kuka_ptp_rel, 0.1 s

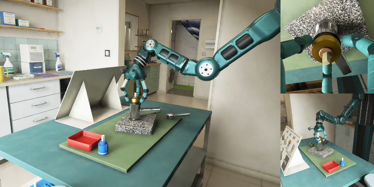R joints 5 40 74 28 -85 138, 627 6 144, -1 0 -100, -74 -67 1, 56, tips 0 -37 152, 32 18 153, -31 18 153. Torso joints 756. Camera 266 819 371, 38 -90 -22, -92 -39 4

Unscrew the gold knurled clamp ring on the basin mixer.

PTP_REL {A1 -1.00, A2 -0.89, A3 1.69, A4 -5.48, A5 1.72, A6 8.38}
GRIP(46.0)
